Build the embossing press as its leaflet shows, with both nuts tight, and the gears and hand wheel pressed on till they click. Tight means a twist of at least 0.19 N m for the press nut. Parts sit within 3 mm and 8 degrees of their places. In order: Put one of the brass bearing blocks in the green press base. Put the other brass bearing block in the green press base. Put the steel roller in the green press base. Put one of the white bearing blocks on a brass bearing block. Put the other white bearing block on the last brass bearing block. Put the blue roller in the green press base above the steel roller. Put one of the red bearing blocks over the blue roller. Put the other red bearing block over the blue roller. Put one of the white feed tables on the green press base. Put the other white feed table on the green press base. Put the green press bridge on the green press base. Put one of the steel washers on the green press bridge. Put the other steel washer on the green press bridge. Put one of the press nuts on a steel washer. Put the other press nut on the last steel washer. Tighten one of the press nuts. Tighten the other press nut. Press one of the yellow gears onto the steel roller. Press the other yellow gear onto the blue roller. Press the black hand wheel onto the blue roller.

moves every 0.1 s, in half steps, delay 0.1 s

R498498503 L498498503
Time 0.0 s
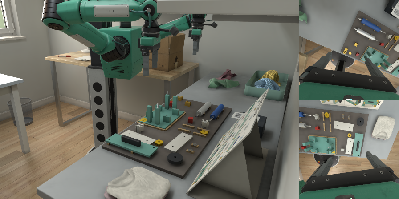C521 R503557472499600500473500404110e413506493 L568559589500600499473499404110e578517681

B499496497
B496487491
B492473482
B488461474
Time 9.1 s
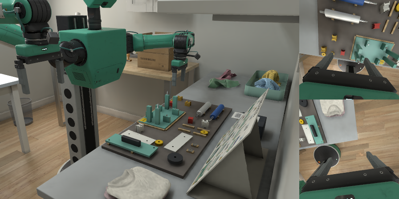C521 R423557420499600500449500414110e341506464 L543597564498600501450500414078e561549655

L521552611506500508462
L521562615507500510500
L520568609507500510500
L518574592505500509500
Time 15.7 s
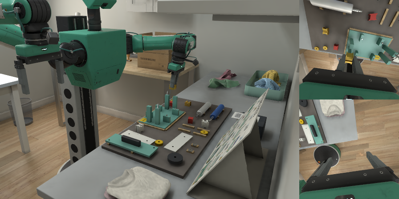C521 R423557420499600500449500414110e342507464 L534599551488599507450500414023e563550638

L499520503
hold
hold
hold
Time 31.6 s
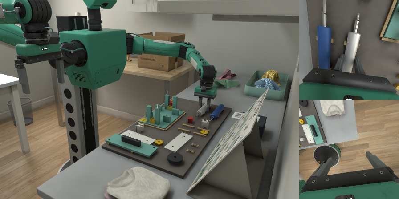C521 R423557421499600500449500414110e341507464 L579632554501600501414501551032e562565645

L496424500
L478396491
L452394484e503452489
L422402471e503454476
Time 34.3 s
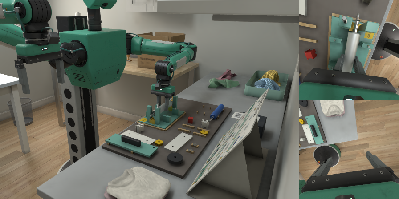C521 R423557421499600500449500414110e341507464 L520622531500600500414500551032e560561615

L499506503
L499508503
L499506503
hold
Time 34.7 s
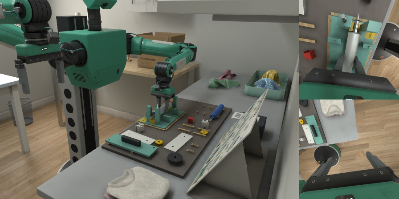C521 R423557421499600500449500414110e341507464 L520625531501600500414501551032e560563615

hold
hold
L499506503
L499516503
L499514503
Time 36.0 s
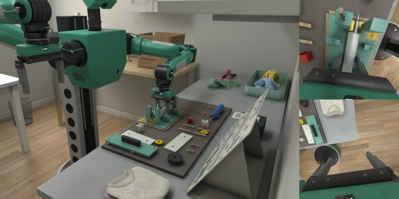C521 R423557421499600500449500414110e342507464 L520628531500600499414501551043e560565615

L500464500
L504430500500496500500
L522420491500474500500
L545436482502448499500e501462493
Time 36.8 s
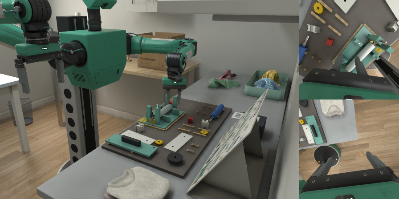C521 R423557421499600500449500414110e342507464 L535611524500600500400500496040e560555614

L584498461499406498500
L582510462499408498500
L582514462499408498500
L582520462499408498500
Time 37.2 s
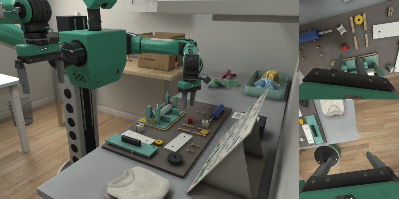C521 R423557421499600500449500414110e341506464 L554612515500600501430500428040e558556607

L578528464499412498500
L568534467499422498500
L550538479499444498500
L529536490497466499500e492514480
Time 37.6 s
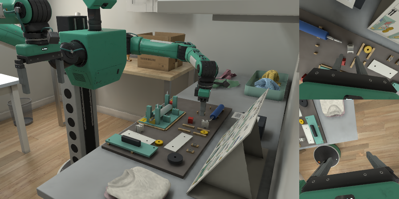C521 R423557421499600500449500414110e341506464 L568618508499600501475501403040e556560601

L512522496497486499500e495506491
Le497502495
hold
hold
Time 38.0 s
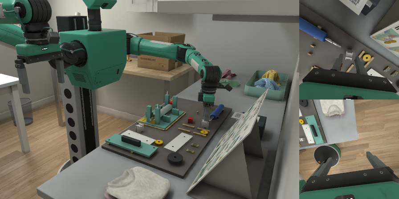C521 R423557421499600500449500414110e341507464 L570622507500600500485500401040e555561599

hold
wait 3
R500498500497500499500
R500498496493500499500
R502498490487502497500
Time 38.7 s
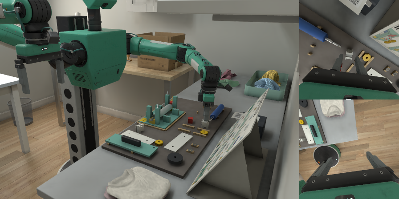C521 R423557420500600498449498414110e341507464 L570622507500600500484500401040e555561599

R503498485482502496500
R505498479477502494500
R508496476472502494500e492506502
R510492472467502492500e489510501
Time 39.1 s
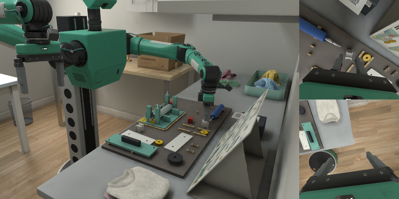C521 R425557415503598483448487416110e339507466 L570622507500600500484500401040e555561599

R515486468463500490500
R519480468459498485500
R525472469455494483500
R530462471452492482500
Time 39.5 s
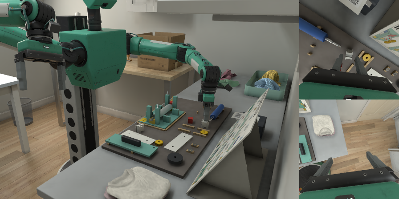C521 R428555409511591459447471421110e337508467 L570622507500600500484500401040e555561599

R537454476449488479500
R545446488447484476500
R554438499448476473500
R562432511448468473500e479528504
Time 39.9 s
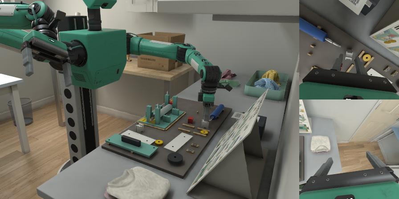C521 R437545404529567432448452430110e333510470 L570622507500600500484500401040e555561599

R573432519446458474500e484530499
R583438529446448478500e489540488
R593444540443440482500e495552473
R598452555439432486500e504560464
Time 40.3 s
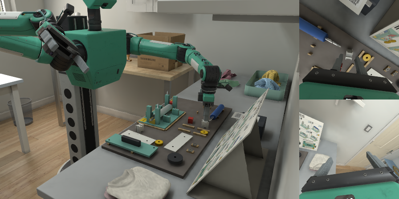C521 R453532408561532428460434437110e329516470 L570622507500600500484500401040e555561599

R597464576436428493500e510564459
R592476596433426496500e516564456
R585490621429424498500e521566453
R571508639428422499500e525566453
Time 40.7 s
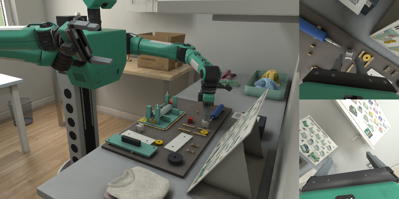C521 R473525425592502461484410459110e330527463 L570622507500600500484500401040e555561599

R555528650428422501500e531562455
R538548661427422502500
R522568664423422504500e542556456
R505580662423422504500e547554456 L499498503
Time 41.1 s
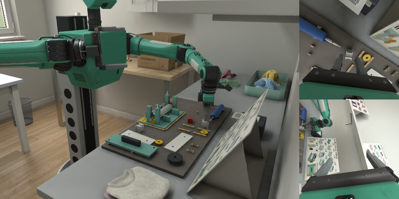C521 R483535460597498523495401512110e337543453 L570622507500600500484500401040e555561599

R490592651424422505500e553548455
R477602638422422506500e559544454
R466608614424426505500e562536459
R459612591424428505500e566530462
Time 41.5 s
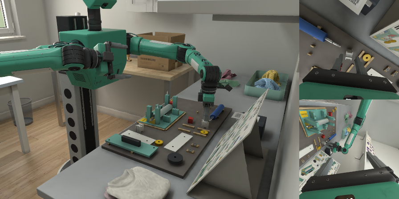C521 R479555488572527564479420557110e348551445 L570622507500600500484500401040e555561599

R454612564425430507500e568524463
R454606537427436511500
R456594511429442512500
R461582491430448513500
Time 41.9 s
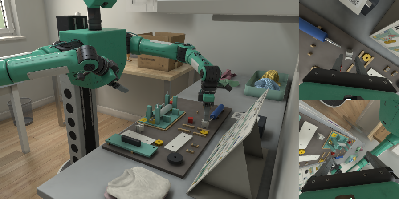C521 R471576497542561567455450574110e358554440 L570622507500600500484500401040e555561599

R465570475435452513500e563500474
R470556464439458513500e552462482 Le499502498
R475542456442464514500e546456485
R476532449442466514500e550464488
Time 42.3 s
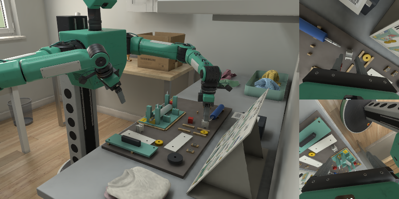C521 R465589491518588544435477572110e369554435 L570622507500600500484500401040e555561599

R483520450448472513500
R489510456461480511500
R492504462467484510500
R493500470472488507500e527488495
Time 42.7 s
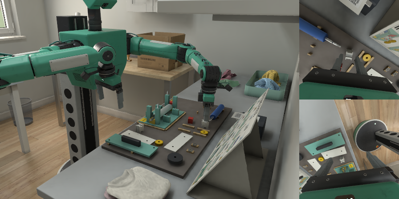C521 R462594481504599513423495563110e376549433 L570622507500600500484500401040e555561599

R496498479480492506500e519484497
R496496488487494505500
hold
hold
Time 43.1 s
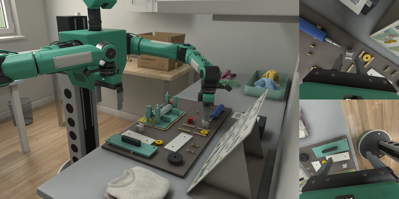C521 R461594476500600500419499559110e380547433 L570622507500600500484500401040e555561599

hold
R499498503
hold
R498496505
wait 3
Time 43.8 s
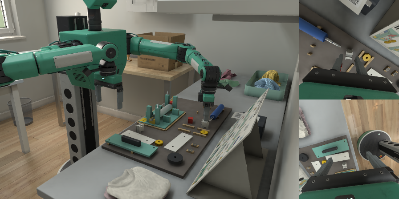C521 R461593476500600500419500559110e380547433 L570622507500600500484500401040e555561599

L499520503499496498500
L499538503
L497532504501496497500
L496512502
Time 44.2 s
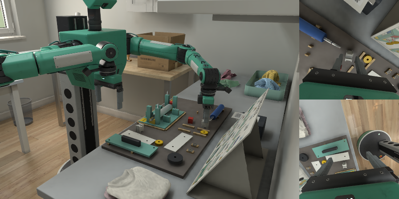C521 R461593476500600500419499559110e380547433 L570627507501600500486500401040e554564599

hold
L499498503
L502498504498500501461
hold
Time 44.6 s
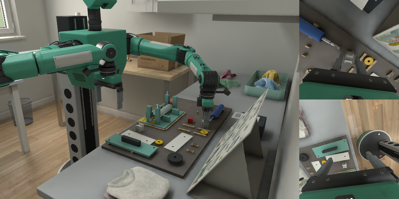C521 R461593476500600500419499559110e380547433 L570628507501600500487500401040e554564599

L499498503
hold
hold
hold
R519514515499500498460 L499464503
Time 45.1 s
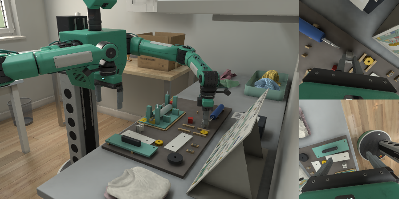C521 R461593476500600500419499559110e380547433 L570628507501600500487500401022e555564599

R541530528499500498460 L499430503
R562548542500500500460 L496406509500502500500
R575560549500500500460 L487406518501504502500
R579568554499500498476 L466408542501510502500e517456536
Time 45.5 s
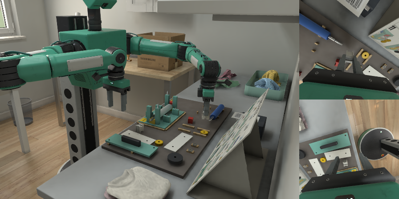C521 R471601482500600500419500559054e391547431 L569614508501600500486500401022e555559600

R576568551499500498500 L444416567500516500500e522456561
R564566546e597520509 L429428586500522500500e524468578
R553560538 L424438593501524502500e520474578
R534546523 L421446595502524504500
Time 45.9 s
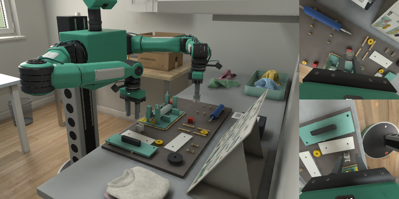C521 R485615492500600500419500559040e414552431 L558598521502600499474500403022e560550613

R516536514 L419456596502524504500
R505516506 L418464598503524501500
L420476598503524501500
L429498586501520502500e503500559
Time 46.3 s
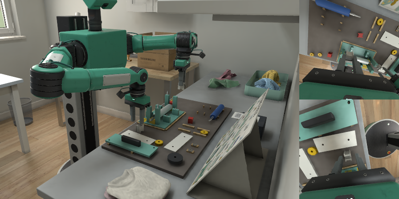C521 R489621494500600500419500559040e421555433 L541589541501600499458500409022e562547629

L445522564502516504500
L467550537
L487564514501504502500
L497556504
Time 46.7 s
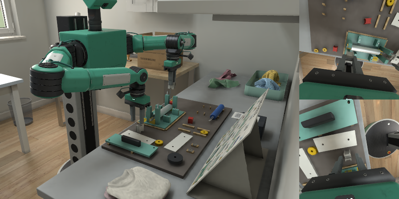C521 R489621494500600500419500559040e421555433 L532597552500600500450500414022e563550639

L499538503
L498516501
hold
hold
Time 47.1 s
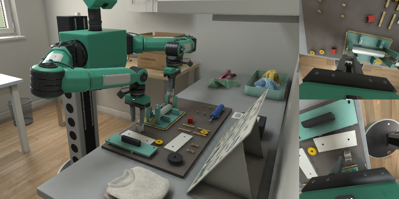C521 R489621494500600500419500559040e421555433 L532603552500600500449500414022e563553639

hold
hold
hold
R498498501
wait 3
L499500503
L499504503499500498500
L498508501
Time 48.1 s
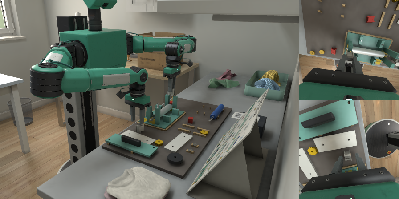C521 R489621494500600500419500559040e421555433 L532603552500600500449500414022e563553639

L498508501
L498510501
L499508503
hold
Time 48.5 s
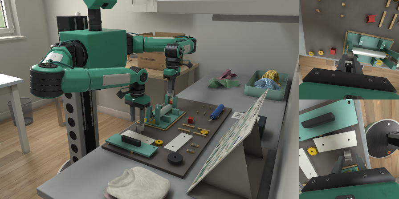C521 R489621494500600500419500559040e421555433 L532605552501600500449500414022e563555639

L499500503
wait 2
R509512504 L498518501
R515526508 L498538501
R514532506498500501500 L499550503
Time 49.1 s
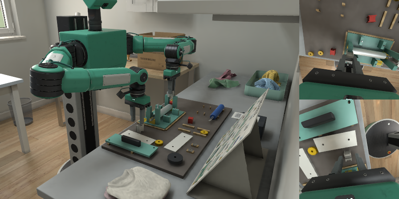C521 R490622494500600500419500559040e421555433 L532607552501600500449500414022e563556639

R505526502 L499548503
R499516503 L499542503e498516496
L498532501
L498516501
